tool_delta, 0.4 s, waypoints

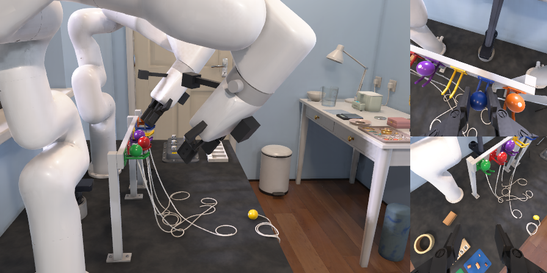R -6 209 620, -49 79 37, 61 0 79, 56. L -153 246 1001, -57 78 -26, -42 0 91, 28. Camera 547, 1 29 96, 100 -2 0

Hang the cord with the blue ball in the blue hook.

R500500500 L499501504500500500490
